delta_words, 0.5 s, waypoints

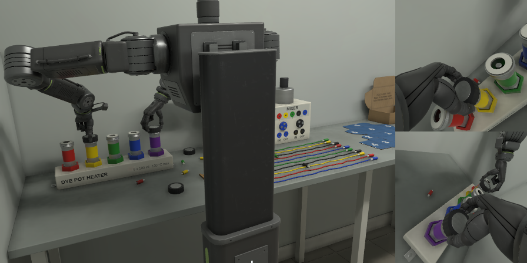R -201 348 1352, 1 100 1, -82 2 -57, 52, tips 13 7 105, 20 72 105, 5 72 105, -8 34 51, -17 33 47. L -444 349 1249, 0 100 -2, 35 -2 -94, 52, tips 12 -8 105, 19 -73 106, 4 -72 105, -8 -34 51, -18 -34 46. Base. Camera 528, -1 27 96, 100 4 0

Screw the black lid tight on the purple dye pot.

R right 1 tipnear 1 cw 24 close 15t502517499i499490499m500490498r500500497l500500498 L left 1 away 1 tipaway 1 cw 26 close 15t501483498i499511500m501509498r500500497l500500498 B500500500
